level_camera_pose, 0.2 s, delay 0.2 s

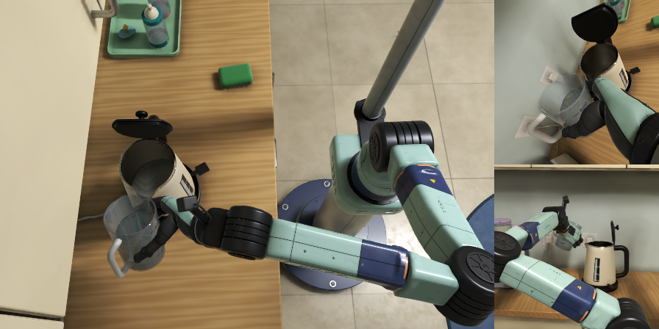R -202 835 191, -82 43 -39, -22 39 89, 82, tips 15 -2 125, 20 95 125, 3 95 125, -13 92 121, -28 93 108. Camera 1082, 0 93 37, 100 0 0
R450709298418543461478539589082t500500500i500500500m500500500r500500500l500500500

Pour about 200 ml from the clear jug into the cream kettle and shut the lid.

R450703307414541470498556583068t502533499i500484501m501488500r500496500
